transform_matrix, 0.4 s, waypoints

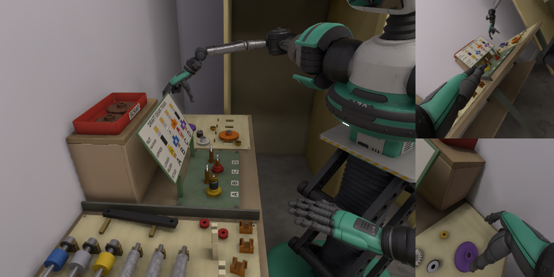R 349 -681 162, 1 1 -100, 92 -39 1, 96, tips 15 -12 123, 23 105 124, 6 106 125, -10 40 66, -21 39 59. L 318 108 50, 15 -44 -88, -31 83 -47, 30, tips 55 -104 74, 27 -144 97, 4 -153 102, -17 -145 98, -40 -122 85. Base. Camera 740 356 547, -40 -79 -47, -88 47 -3
right matrix: 0.386 0.922 0.013 0.349 0.922 -0.387 0.006 -0.681 0.011 0.009 -1.000 0.162; gripper: 0.096; thumb: 0.015 -0.012 0.123; index: 0.023 0.105 0.124; middle: 0.006 0.106 0.125; ring: -0.010 0.040 0.066; little: -0.021 0.039 0.059
left matrix: -0.940 -0.305 0.150 0.318 -0.340 0.829 -0.444 0.108 0.011 -0.469 -0.883 0.050; gripper: 0.030; thumb: 0.055 -0.104 0.074; index: 0.027 -0.144 0.097; middle: 0.004 -0.153 0.102; ring: -0.017 -0.145 0.098; little: -0.040 -0.122 0.085
base: 0.000 0.000 0.000

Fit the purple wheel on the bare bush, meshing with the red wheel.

right matrix: 0.560 0.828 0.014 0.312 0.828 -0.560 0.006 -0.706 0.013 0.008 -1.000 0.047
left matrix: -0.940 -0.306 0.151 0.318 -0.340 0.829 -0.444 0.108 0.011 -0.469 -0.883 0.050; thumb: 0.056 -0.104 0.074; index: 0.027 -0.143 0.097
